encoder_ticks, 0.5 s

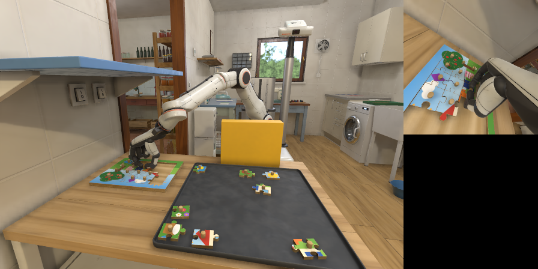R joints 36 36 77 -62 64 67, 570 -525 13, -1 -5 -100, -15 -99 5, 0, tips 24 51 154, 26 79 156, 9 64 89, -14 61 79, -31 60 72. Torso joints 360. Base. Camera 1303 -128 377, -95 -18 -26, -19 98 -1
2462,2459,2924,1347,2777,2816,0,24,51,154,26,79,156,9,64,89,-14,61,79,-31,60,72,360,0,0,2048

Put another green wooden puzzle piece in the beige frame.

2461,2449,2913,1350,2799,2794,10,24,43,154,25,88,156,9,63,94,-14,60,81,-31,59,75,360,0,0,2048
